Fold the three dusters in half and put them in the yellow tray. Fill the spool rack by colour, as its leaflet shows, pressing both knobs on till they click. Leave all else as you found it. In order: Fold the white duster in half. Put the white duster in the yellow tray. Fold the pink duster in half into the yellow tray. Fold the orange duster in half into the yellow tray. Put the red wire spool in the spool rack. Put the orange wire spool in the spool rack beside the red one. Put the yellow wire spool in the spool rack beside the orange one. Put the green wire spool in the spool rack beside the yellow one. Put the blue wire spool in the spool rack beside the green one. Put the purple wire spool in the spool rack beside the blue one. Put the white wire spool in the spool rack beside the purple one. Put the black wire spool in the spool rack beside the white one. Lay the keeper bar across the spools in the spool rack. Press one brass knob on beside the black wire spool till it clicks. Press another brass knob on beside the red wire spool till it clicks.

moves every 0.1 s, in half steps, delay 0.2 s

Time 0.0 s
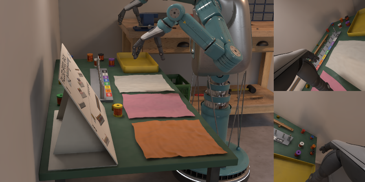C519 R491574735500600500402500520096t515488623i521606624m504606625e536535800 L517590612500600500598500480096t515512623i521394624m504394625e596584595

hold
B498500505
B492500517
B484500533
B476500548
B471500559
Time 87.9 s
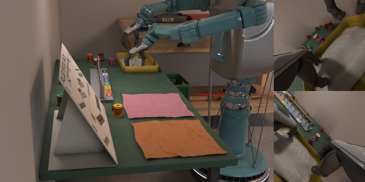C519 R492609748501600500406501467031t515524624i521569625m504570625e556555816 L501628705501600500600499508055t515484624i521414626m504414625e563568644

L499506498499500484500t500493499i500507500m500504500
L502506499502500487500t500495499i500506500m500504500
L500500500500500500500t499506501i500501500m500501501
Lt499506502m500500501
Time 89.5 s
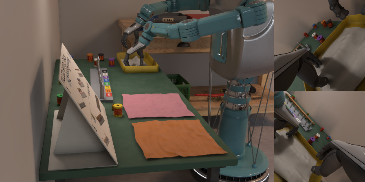C519 R492609748501600500406501467031t515524624i521569625m504570625e556555816 L500627705512599501599488508045t515483624i521424625m504423625e562566647

L503508501i501496501m499498501
L506506501
L510506501i501496501
L512506500m500498500
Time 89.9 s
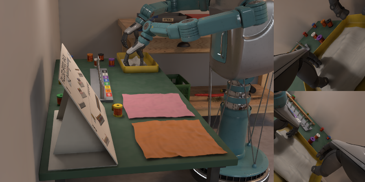C519 R492609747501600500406501467031t515524624i521569625m504570625e556555816 L500627705513599501599487508046t515484624i521423625m504423625e562566648

L513506502m500499500
L515506502
L518506503
L517504501i500501500m500501500
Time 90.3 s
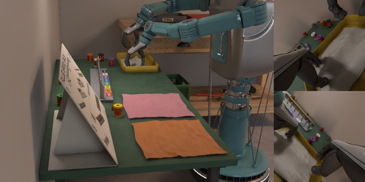C519 R492609747501600500406501467031t515524624i521569625m504570625e556555816 L502626705513599501599487508049t515484624i521420626m504421625e562566647

L515504502
L515504502i500502500
L515504502i500501500
L513504502t500496500i500503500m500502500
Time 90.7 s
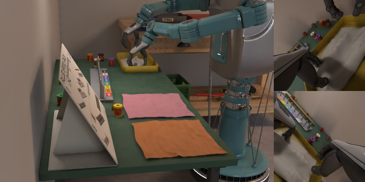C519 R492609747501600500406501467031t515524624i521569625m504570625e556555816 L505626706513599501599486508049t515484624i521420626m504421625e562567645

L510504501t500500501i500502500m500501500
L507504500
Lt500502500
L504504500
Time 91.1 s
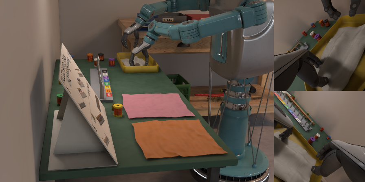C519 R492609748501600500406501467031t515524624i521569625m504570625e556555816 L507627706514599501599486508046t515483624i521422625m504423625e563567644

hold
Li499501500
hold
Rt500495500i500505500m500505500 L500498500t500504500i499496500m500495500
Rt500490500i500511500m500510500 L500482500t500505500i500493500m501492500
R500498500t500487500i500513500m500512500 L499460498t500505500i500493500
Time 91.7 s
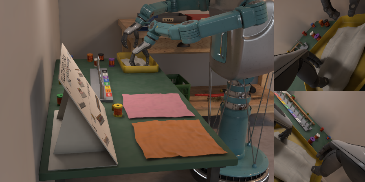C519 R492609748501600500406501467031t515524624i521569625m504570625e556555816 L508627706514599501599486508047t515484624i521423625m504423625e563567644

R500494500m500509500 L499436498i501497500m500498500
R502494492 L501428490
R506496468 L504434469
R513500440 L506452442499502503500e503474437
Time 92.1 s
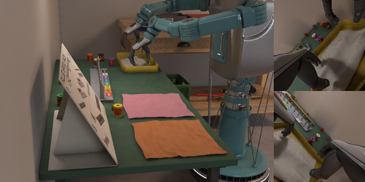C519 R492608747501600500406501467055t515512624i521582625m504582625e556555816 L508619706514599501599486508059t515489624i521416626m505415625e562564643

R518502416500502500500 L508476418500502504500e512484417
R520504403 L511496404500502504500e522496406
R522504399 L512504401500502504500
R522504399 L512504401499502503500
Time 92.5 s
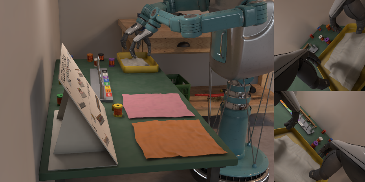C519 R494608737501600500405501468058t515510624i521583625m504583625e551556810 L509609695512599501599488507059t515490624i521416626m504416625e562559631

R522502399e464508419 L511504399498502504500
R521504400500502500500e468506414 L511504399499502506500
R521504400e473508411 L512504401500502504500
R522504399e479510409 L512504401500502504500
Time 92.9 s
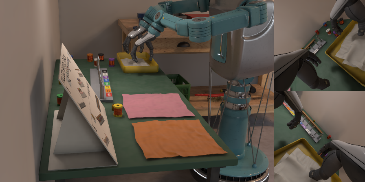C519 R499609716501600500405501468058t515510624i521583625m504583625e543559794 L511609674509600501599491506059t515490624i521416626m504416625e570560612

R522504399498502501500e485508408 L512504401499502503500
R521504400e491506406 L511504399499502503500
R522504402e497504403 L511504399500502504500
R521504405e503504406 L510504407499502506500
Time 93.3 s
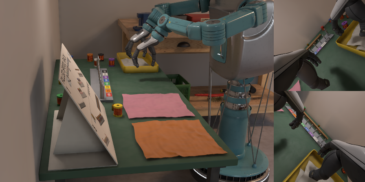C519 R503610694501600500405501469058t515510624i521583625m504583625e538561775 L513610653505600500600495504059t515490624i521416626m504416625e581559596

R519502417e508502418 L509502419499502506500
R514502435e508502434 L507502435
R510502451500502500500e508498453 L504502450
R506502468e508500467 L503502467500500500500
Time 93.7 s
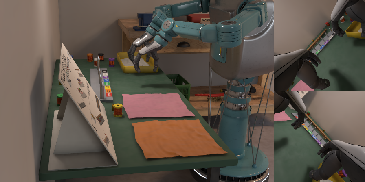C519 R508610675501600500405501470058t515510624i521583625m504583625e538561756 L515611634501600500600499503059t515490624i521416626m504416625e594558586

R505500485 L502500485
hold
hold
hold
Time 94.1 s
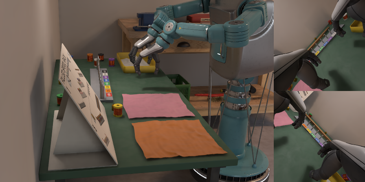C519 R509611667501600500404501471058t515510624i521583625m504583625e540561748 L516611626501600500600499502059t515490624i521416626m504416625e599557582

hold
B500505500
B500515500
B501527500
B501538500
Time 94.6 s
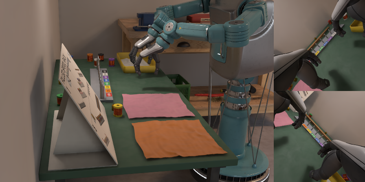C519 R509611667501600500404501471058t515510624i521583625m504583625e540561748 L516611626501600500600499502059t515490624i521416626m504416625e599557582

B502548500
R499500498 B502555500
B502560500
B502563500
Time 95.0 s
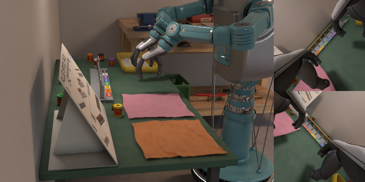C519 R512611652501600500404501471058t515510624i521583625m504583625e542561732 L519611611501600500600499502059t515490624i521416626m504416625e601557566

B502563500
B501561500
B501556500
B502549500
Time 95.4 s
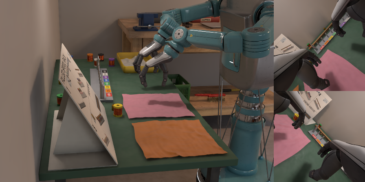C519 R516611624501600500404501471058t515510624i521583625m504583625e547561705 L523611583501600500600499502059t515490624i521416626m504416625e606557539

B502541500
B501531500
R501500502 B500519500
hold
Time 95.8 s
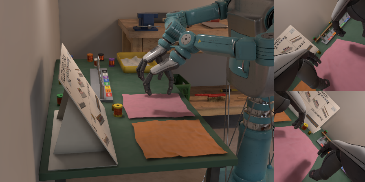C519 R520611602501600500404501471058t515510624i521583625m504583625e551561683 L527611561501600500600499502059t515490624i521416626m504416625e609557517

hold
hold
hold
hold
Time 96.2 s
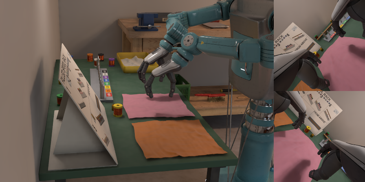C519 R521611597501600500404501471058t515510624i521583625m504583625e552561678 L528611556501600500600499502059t515490624i521416626m504416625e610557512

hold
hold
R500512500 L500512500
R500524500 L500524500
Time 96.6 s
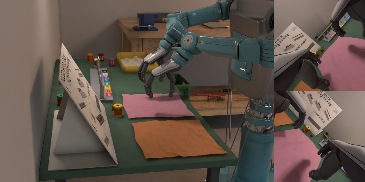C519 R521611598501600500404501471058t515510624i521583625m504583625e551561678 L528611557501600500600499502059t515490624i521416626m504416625e610557513

R500540500 L500540500
R501550497 L501550497
R501554497 L501552497
R499548498 L501546497499500503500
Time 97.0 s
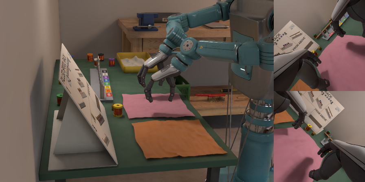C519 R521617597501600500404501471058t515510624i521583625m504583625e552564678 L528617557501600500600499502059t515490624i521416626m504416625e610559513

R500538500498498501500 L500536500
R500526500 L500526500
R500514500 L500514500
hold
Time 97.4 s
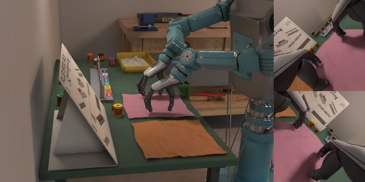C519 R521626597500600500405500470058t515510624i521583625m504583625e554569677 L528626556500600500600500502059t515490624i521416626m504416625e611563514

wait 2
R500502500 L500502500
R500504500 L500506500
R500508500 L500508500
R500510500 L500510500
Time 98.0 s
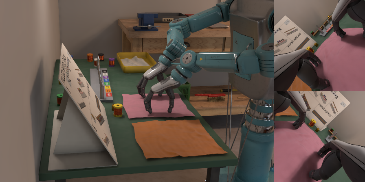C519 R521627597500600500405500470058t515510624i521583625m504583625e554570678 L528627556500600500600500502059t515490624i521416626m504416625e611564514

R500510500 L500510500
R500508500 L500508500
R500510500 L500508500
L500510500
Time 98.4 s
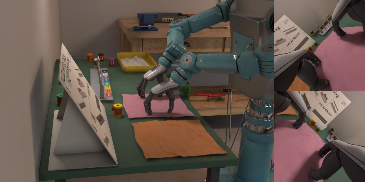C519 R521629597500600500405500470058t515510624i521583625m504583625e555571677 L528629556500600500600500502058t515490624i521416626m504417625e611565514

hold
hold
Rt500507500i500494500m500495500 Lt500493500i500505500m500505500
Rt500513500i500488500m500489500 Lt500488500i500511500m500511500
Ri500488500m500488500 Lt500487500i500512500m500512500
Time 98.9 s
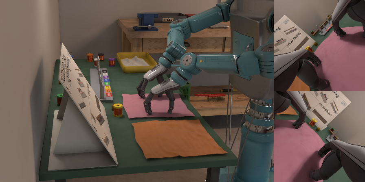C519 R521629597500600499405500470058t515510624i521583625m504583625e555571677 L528629556499600500600501502058t515490624i521417625m504417625e611565515

Rt500501500i500488500m500501500 Lt501500500i500512500m500512500
Rt501505500i500499500m500501500 Lt501498500i500502500m501500500
Rt501509499i500499500m500499500 Lt501493499i500505499m500500499
R499508503t502514499i500498499m500496500 L503510498t501488498i499507498m500500499
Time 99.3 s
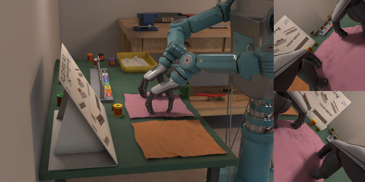C519 R521629597500600499405500470046t514513625i521570625m504577625e555571677 L527629556499600500600501502044t514486624i521425626m504429625e611565515

Lt502487498
Rt501511498i500496499m500495499 Lt501490499i500508499m500502500
R498510501t501510499m500494500 Lt501494500i500508499m500503500
Ri500497500 L503510498
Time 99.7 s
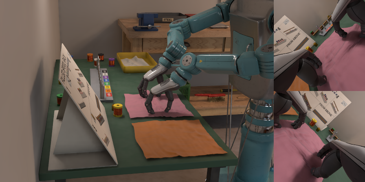C519 R521629597500600499405500470039t515519624i521568624m504577625e555571677 L527629556499600500600501502034t515476623i521427625m504428624e611566515

Rt501508499m500495500 Lt500496500i500508499m500503500
Rt501507499i500497500m501495499 L503512498i500507499m500503500
Rt500507499i500497500m501494499 Lt500495499i500506499m500504499
Li500505499m500504500
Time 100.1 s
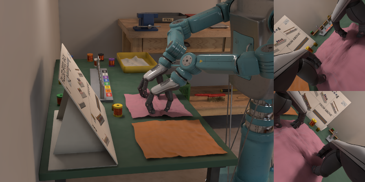C519 R521629597500600499405500470029t516525624i521565624m504574625e555571677 L527629556499600500600501502027t515473623i521432625m504431625e611566515

Rt500506499i500498500m500495500
Ri500498500m500496500 L501510497t500495499i500504500
R499510503t501506499i500498500 Lm500502500
R499510503i500498499m500496499 Lt500495499m500502500
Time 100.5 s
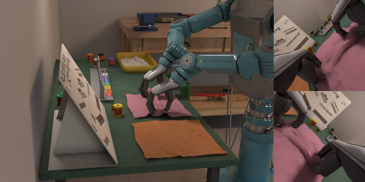C519 R521629597500600499405500470023t515528623i521562624m505570625e555571677 L528629556499600500600501502022t515472623i521436624m504434624e611566515

Rt501505500i500498500m500496500 Lt500495500i500503500m500503500
R499510503502502499500 Lt500495500
Rt500504499i500498500 Li500504500
Rt500504499m499495500 Lm500503500
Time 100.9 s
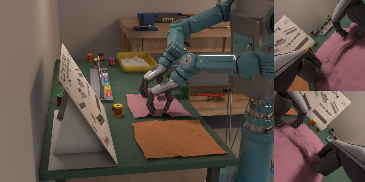C519 R521629597500600499405500470017t516531623i521560624m505568625e555572677 L527629556499600500600501502017t516469623i521438624m504436624e610566515

Rt500502500m499496500 Lt500498500i500502500m500502500
Rt500499501i500501501 Lt499499500
Rt500497501i500502501 Lt499500500
Lt499501500i500500501
Li500499501
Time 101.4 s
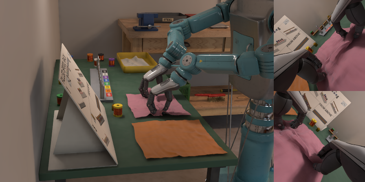C519 R521629596499600499405499470014t515534623i521559624m504566625e555571677 L527629557499600500600501502014t516468624i521440624m504438624e610566515

Rt500497501 Lm500500501
Rt500496501 Lt499501500
hold
Rt500497501 Lt499499500m500501500
Rt500501500i500498500m500496500 Lt500495499i500502499m500502499
R502508503t500505499i500496499m500495499 L504510495t500492498i500504499m500503499
Ri500496499 L504508495
Rt500505499i500496499m500495499
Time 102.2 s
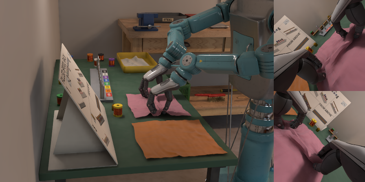C519 R521629596499600499405499470014t515534623i521559625m504566625e555571677 L527629557499600500600501502015t516469624i521441625m504438625e610566515

Rm500495499 Lt499496499i499503499m500502500
hold
Rt500503499i500498499
Rm500497500 Li500503499
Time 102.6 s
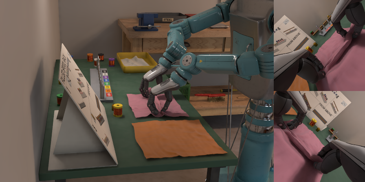C519 R521629597499600500405499470007t516537623i521555624m504563624e555572677 L528629556499600500600501502008t516464622i521442624m504441624e611566515

Rm500497500
R500508504i500498500
hold
L501508497
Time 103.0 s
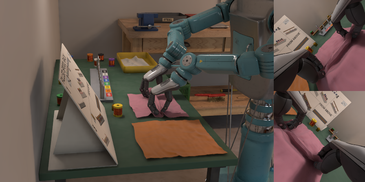C519 R521629596500600500405499470005t516538622i521555623m504562624e555572677 L528629556499600500600501502006t516463622i521443624m504442624e611566515

Rm500497500 Lm500501500
Rt500503499i500498499 L502506496i500503500
Lt500497500
hold
R502508503 Lt500496499i500503499m500501500
Lt499495499
Rm500497499 Li500504499m500502500
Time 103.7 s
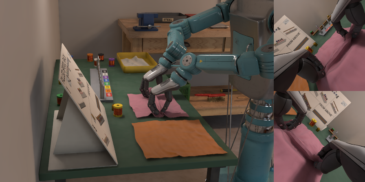C519 R521629597499600500405499470004t516539622i521554624m504561625e555572677 L528629557499600500600501502004t517463623i521445624m504443624e611566515

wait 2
Lt499495499
R502506503 Li499504499m500502500
R500502504 L501504497500498496500
R500500504 L501500497t499494498
R499496503502500499500 L502498496i500505499m500503500
R500490500502500499500 L502494496
R500486500 L501490497t500494498
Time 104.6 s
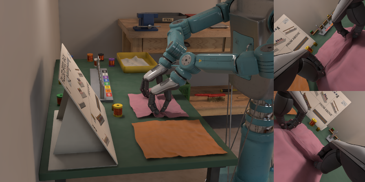C519 R521629597500600500405500470003t516539622i521554624m504559624e555572677 L528629557501600500600499503002t516462623i521445625m504444624e610565515

R500486500 L499486498i500505498
R498484501 L499482498
R500482500 L500480500
R500478500 L500478500
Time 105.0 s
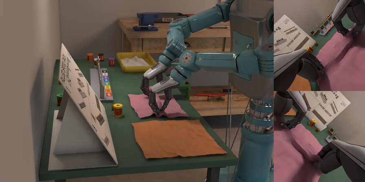C519 R521627597500600500405500470002t516539622i521555624m504558624e554570677 L528627556501600500600499503000t517461623i521446625m504445625e610564514

R500476500 L500476500
R498474501 L500474500
R500474500 L500474500
R500474500 L500474500
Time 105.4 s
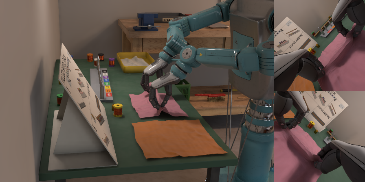C519 R521622597500600500405500470002t516539622i521554624m504558624e554568677 L528622556501600500600499503000t517461623i521446625m504445625e610563514

R500478500 L500478500
hold
hold
hold
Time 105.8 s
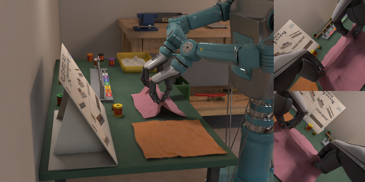C519 R521617597500600501405500470002t516539622i521554624m504558624e553566678 L528617556501600500600499503000t517461623i521446625m504445625e611561513

hold
R500490500 L500490500
R500480500 L500480500
R500466500e494478501 L499466498
R500458500e492474503 L500458500
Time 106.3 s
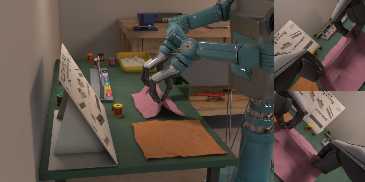C519 R521616597500600501405501470002t516539622i521554624m504558624e553566678 L528616556501600500600499503000t517461623i521446625m504445625e611560513

R500450500e494472501 L500450500
R500446500e494472501 L500444500
R498442501e494470501 L500442500498502501500
R500442500e496470500 L501442502
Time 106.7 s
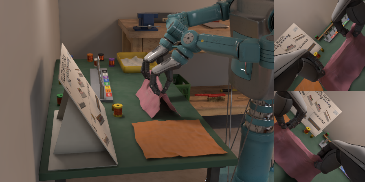C519 R521608597500600500405500470002t516539622i521554624m504558624e551561678 L528608556501600500600499503000t517461623i521446625m504445625e610557512

R500442500 L500442500
R500442500 L500444500
R500452500 L500452500
R500458500 L498458501
